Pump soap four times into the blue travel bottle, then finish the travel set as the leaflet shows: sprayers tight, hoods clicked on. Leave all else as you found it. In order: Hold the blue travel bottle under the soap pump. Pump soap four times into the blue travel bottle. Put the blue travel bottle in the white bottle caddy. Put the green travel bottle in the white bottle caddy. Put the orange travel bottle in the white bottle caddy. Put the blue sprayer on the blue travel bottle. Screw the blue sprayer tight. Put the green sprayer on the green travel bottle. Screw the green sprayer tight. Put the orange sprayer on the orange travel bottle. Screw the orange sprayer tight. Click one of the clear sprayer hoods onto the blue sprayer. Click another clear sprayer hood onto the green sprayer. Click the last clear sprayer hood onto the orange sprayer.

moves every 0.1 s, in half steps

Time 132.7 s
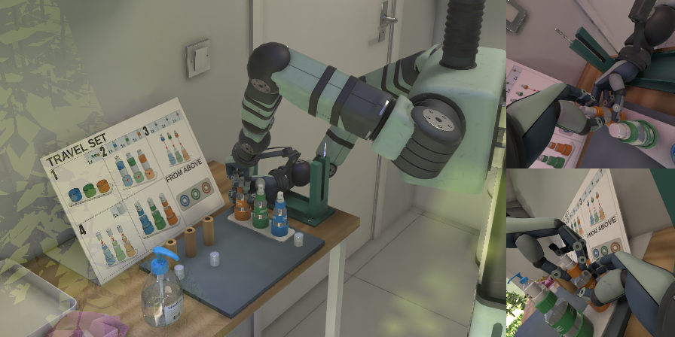C528 R492719623468505405405499532024t510521604i518557605m502557604r492536547e573670674 L492709622500600500534500406016t513476604i520447605m506447605r492466551e508609552

L500502498502606500500r500500498
L500500498500606500500
L500500498500606500500
L502502498500602498500t500490497i499505498m500504498r500499499
L502500498500584500500t500497499i500502499m500501499r500499500
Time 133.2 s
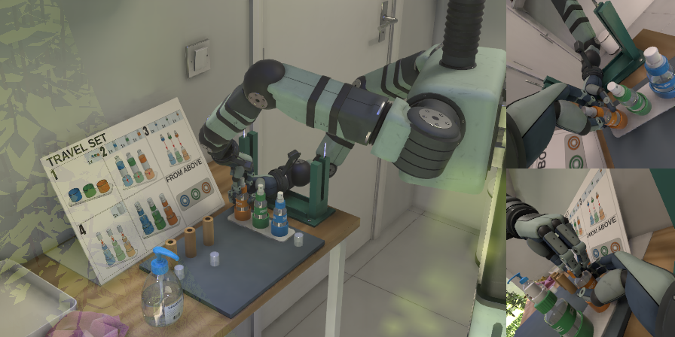C528 R492719623468505405405500532024t510521604i518557605m502557604r492536547e573670674 L492709622500600501444501417016t513476604i520447605m506447605r492466549e507618555

L502500498500560500500t500501500i500499500m500499500r500500501
L502500498500530500500
L501500496500506500500i500499500m500499500
L501500496500478500500t500501500i500499500m500499500
L500500498500454500500t500503500i500497500m500496500
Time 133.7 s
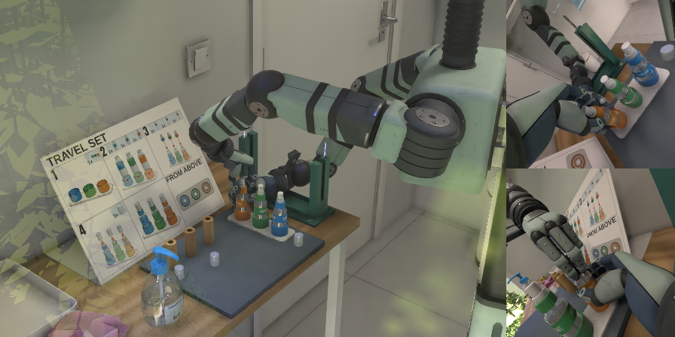C528 R492719623468505405405499532024t510521604i518557605m502557604r492536547e573670674 L492710622500600501428500431020t513478604i520445605m506445605r492466549e507623558

L500498498500426500500t500506500i500493500m500493500r500500502e490458462
L502498498500406500500t500504500i500494500r500500504
L503498496500396500500r500500504
L503498496500394500500m500499500r500500504
L500498498500394502500
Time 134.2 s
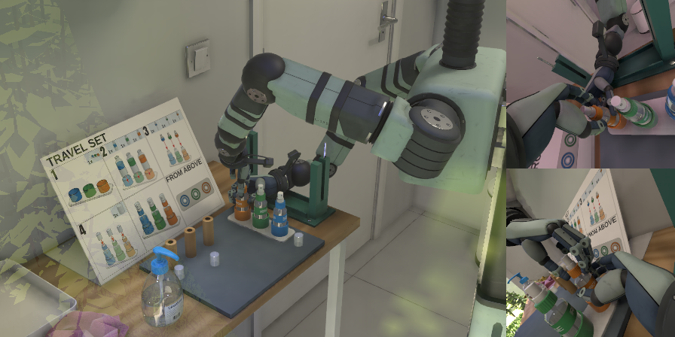C528 R492719623468505405405499532024t510521604i518557605m502557604r492536547e573670674 L492710622501600500500500400031t513482604i520439605m506438605r492466554e506611550

L500498500500396502500
L500498500500396502500
L500498500500394502500
L502498500500394502500
L502498502502394502500
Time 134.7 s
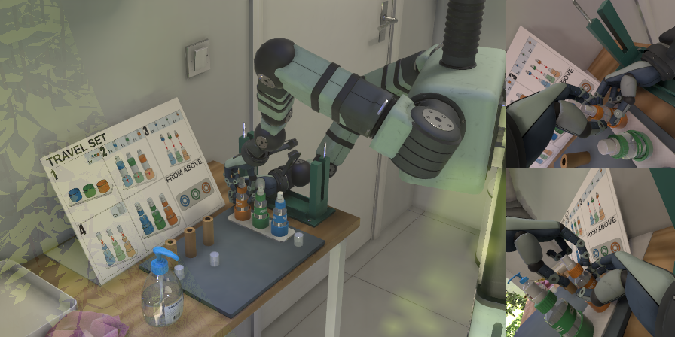C528 R492719623468505405405499532024t510521604i518557605m502557604r492536547e573670674 L492710622501600500581500441031t513483604i520439605m506438605r492466555e512609561

L500498502502394502500
L500498500500396500500
L502498498500414500500
L505500497500438500500
L503500496500466500500
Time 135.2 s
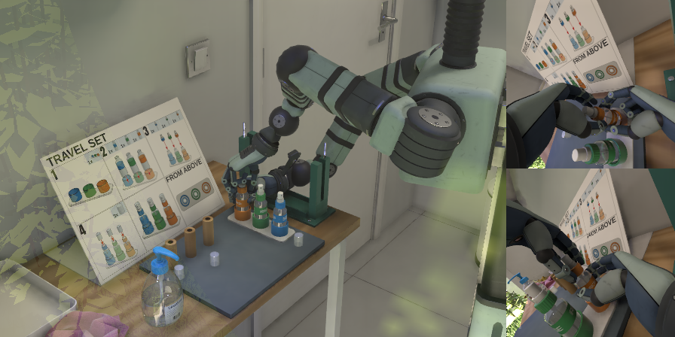C528 R492719623468505405405499532024t510521604i518557605m502557604r492536547e573670674 L492709622500600501599500516031t513483604i520439605m506438605r492466555e523619578

L503500496498486500500
L501500496498496500500
L502500498
hold
hold
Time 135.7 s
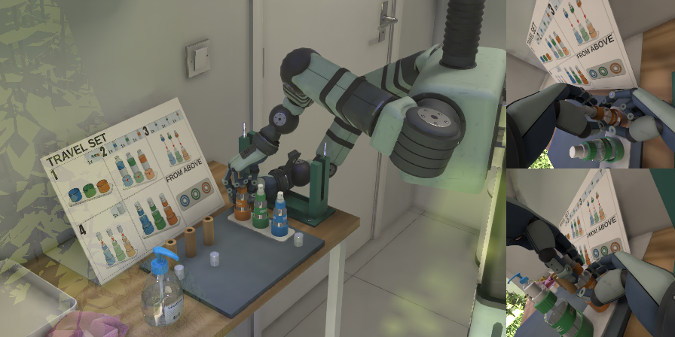C528 R492719623468505405405499532024t510521604i518557605m502557604r492536547e573670674 L492710622500600500597500523031t513483604i520439605m506438605r492466555e524620580

hold
Rt504539481i498478492m502480491
L500498498t500497500i500503500m500503500
L500498500502502500500t500493500i500507500m500506500
Ri501480493 L500498500502504500500t500490500i500510500m500509500
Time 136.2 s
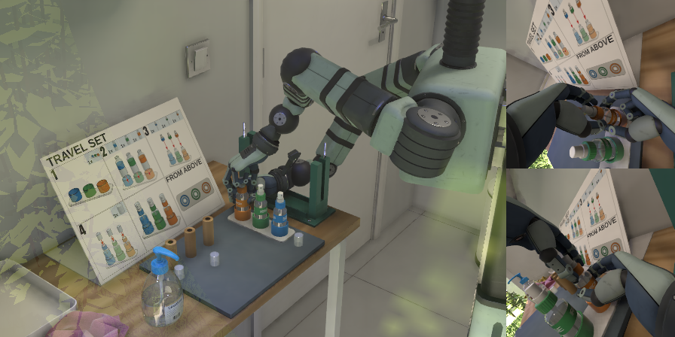C528 R492718623468505405405499532024t510521604i515557605m502557605r492536547e573670674 L492709622500600500598500522026t513480604i520441605m506441605r492466555e524620580

L500498498500506500500t500498500i500501500m500501500
L500498498500506500500t501491498i499504499m499503499r500500499
L500498498500506500500t501482494i498507497m499507497r500500497
Ri499479492m502480491 L501498496500512500500t502476491i498511497m499511496e488500488
L499498496500528500500i499510497
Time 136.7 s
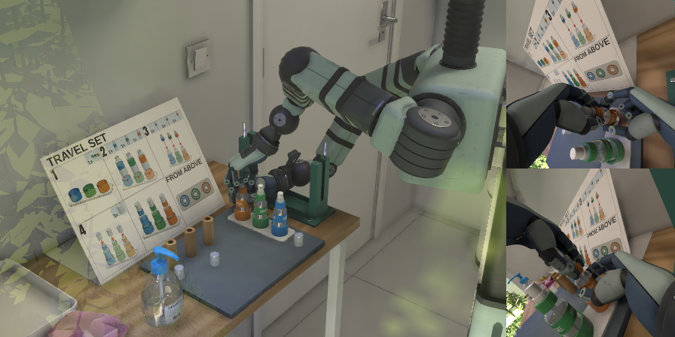C528 R492719623468505405405500532024t510521604i518557605m503557605r492536547e573670674 L492709622500600500599500515015t513474604i519447605m505445605r492466553e523619578

L499500496500554500500t501481493r500500498
Rm501481492 L499500496500586500500t501479492i499510497m500511496r500500498
L501498496500592500500t501478491r500500498
L501498494502576500500t501477491r500500498
Rm499483493 L501498496502556500500r500500498
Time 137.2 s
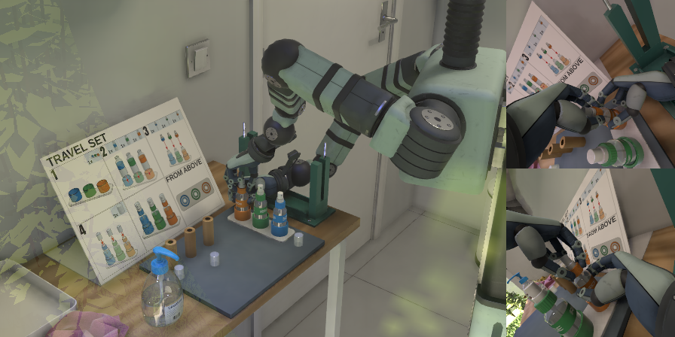C528 R492719623468505405405500532024t510521604i518557605m507557605r492536547e573670674 L492709622500600500589500454014t515474604i520448605m504446604r492466550e514611565

L500498498500542500500
L500500498500536500500
L500500498500536500500t497477490r500499499
L500498498500530500500
L498498498500522500500
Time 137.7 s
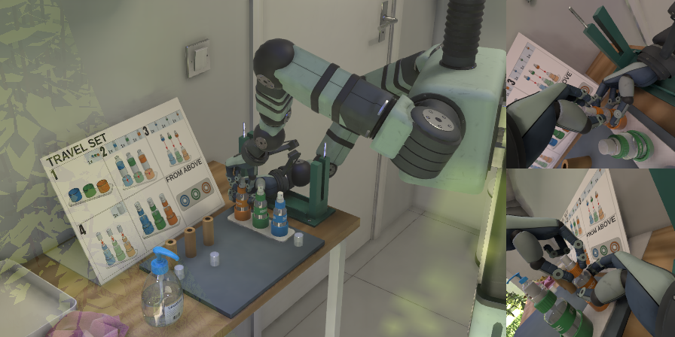C528 R492719623468505405405500532024t510521604i518557605m508558605r492536547e573670674 L492709622500600500569500428014t517474604i520447605m504447604r492465548e511608558

L500498498502516500500t495478491i498510496r500499499
L500498498502512500500
L500498498500512500500
Rt505539481m497483493 L500498498500512500500t493478491m501509496
L500498498500512500500
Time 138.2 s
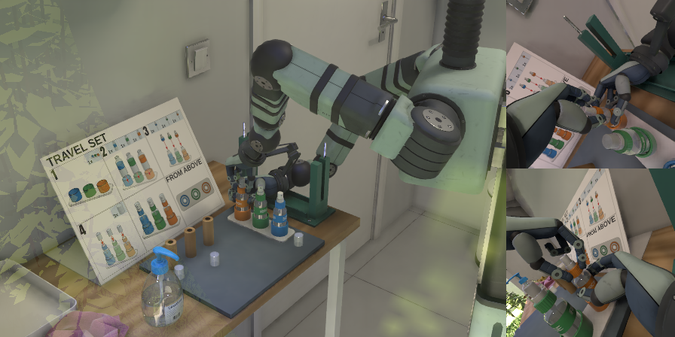C528 R492719623468505405405500532024t511521604i518557605m507558605r492536547e573670674 L492709622499600500560501420014t517474604i519447605m504447604r492464547e510608556

L500500498500512498500
Rm499482492 L500500498500512500500
L500498498500512500500
L500498498500512500500t492478490
L500500498500512500500
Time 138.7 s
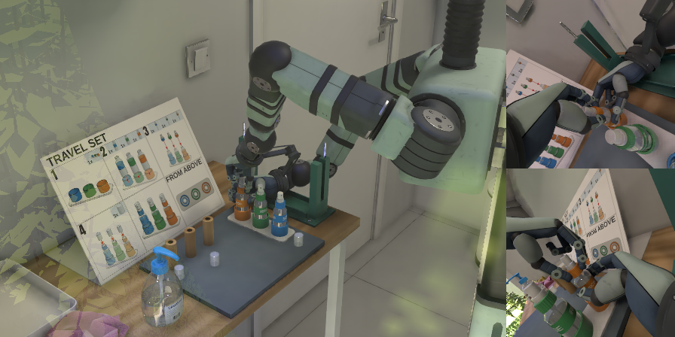C528 R492719623468505405405500532024t511521604i518557605m506557605r492536547e573670674 L492709622500600500552501415014t516474604i519447605m505447604r492464547e509608554

R502498498500500500500 L502498498500498500500
L502498498
hold
hold
hold
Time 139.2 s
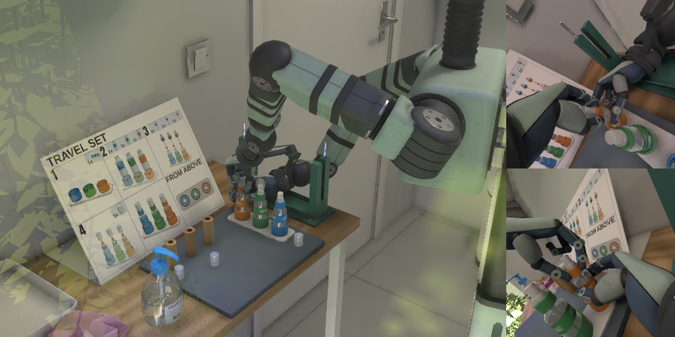C528 R492719623467505406406500533024t511521604i518557605m506557605r492536547e573670674 L492709622500600500553501415015t513474604i519447605m505446605r492464547e509608554

L500498498500508500500t495476490
Rt506539480 L500498498500514500500t495474489i499512496m500511495
L500498498500518500500
L500498498500518500500
L503498496500518498500
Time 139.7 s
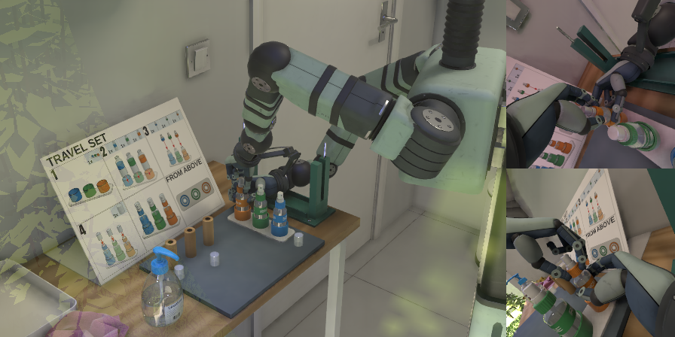C528 R492719623467505406406500533024t512521604i518557605m506557604r492536547e573670674 L492709622500600500544500410015t514474604i520447605m505446605r492464547e509608553

L502500498500516498500
L502500498500510500500
hold
hold
hold
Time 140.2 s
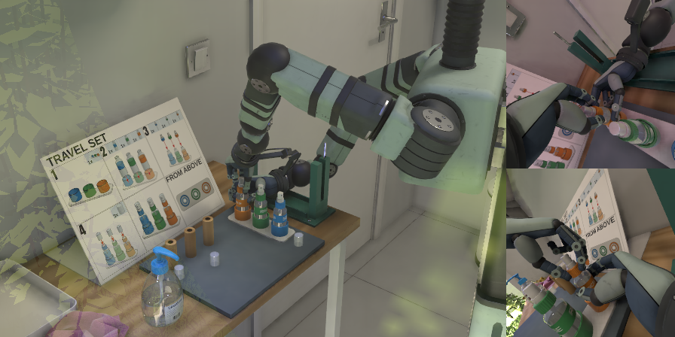C528 R492719623467505406406500533024t512521604i518557605m506557604r492536547e573670674 L492709622500600500538500408014t514473604i520447605m505446605r492464547e508608552

hold
hold
Lt493475489m500512495
Rt502522493i500489497m499491497 L500498498500496500500t496487495i499506498m500506497
R502498498t500499500i500499500m500499500 L500498498500482500500t501500500i500501500m500501500
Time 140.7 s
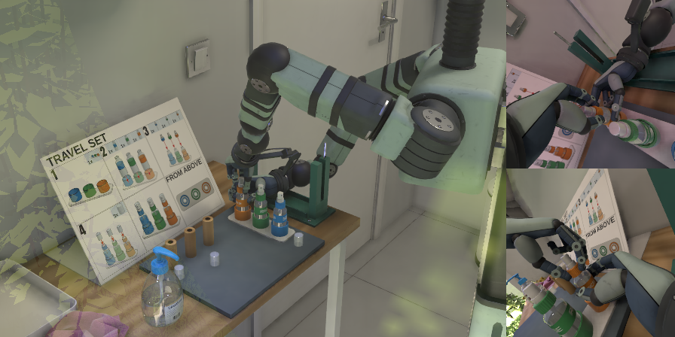C528 R492719623467505406406500533024t512520604i518557605m506557604r492536547e573670674 L492709622500600500540500408014t514474604i520447605m505446605r492464547e508608552

Ri500501500m500501500 L502498498500472500500t500501500i500499500m500499500
R502498500 L502500498500470500500
R504498503t500501500i499501500m500501500 L502500498500476500500t498499500i500499500m500498500
Rt500500499i499501500m500501500 L500498498500484500500t498500500i500499500m500498500
R502498502t500496500i499505500m500504500 L500496498500490500500t498504500i500495500m500495500
